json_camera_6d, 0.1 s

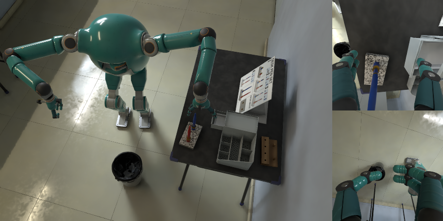R -635 11 1668, 2 52 85, -5 -85 52, 21, tips 0 -20 129, 12 19 130, -12 18 130. L 199 21 1561, 13 54 83, 96 15 -25, 126, tips 0 75 145, 12 -74 146, -12 -74 147. Base. Camera 2178, -2 -52 -85
{"right": {"position": [-0.635, 0.011, 1.668], "rotation": [-0.998, 0.056, -0.009, -0.052, -0.852, 0.522], "gripper": 0.021, "thumb": [0.000, -0.020, 0.129], "index": [0.012, 0.019, 0.130], "middle": [-0.012, 0.018, 0.130]}, "left": {"position": [0.199, 0.021, 1.561], "rotation": [0.260, -0.827, 0.499, 0.956, 0.149, -0.251], "gripper": 0.126, "thumb": [0.000, 0.075, 0.145], "index": [0.012, -0.074, 0.146], "middle": [-0.012, -0.074, 0.147]}, "base": [0.000, 0.000, 0.000]}

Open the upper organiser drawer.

{"right": {"position": [-0.635, 0.011, 1.668], "rotation": [-0.998, 0.056, -0.009, -0.052, -0.852, 0.522], "gripper": 0.021, "thumb": [0.000, -0.020, 0.129], "index": [0.012, 0.019, 0.130], "middle": [-0.012, 0.018, 0.130]}, "left": {"position": [0.167, 0.014, 1.566], "rotation": [0.260, -0.827, 0.498, 0.957, 0.152, -0.248], "gripper": 0.126, "thumb": [0.000, 0.074, 0.146], "index": [0.012, -0.074, 0.146], "middle": [-0.012, -0.074, 0.147]}, "base": [0.000, 0.000, 0.000]}
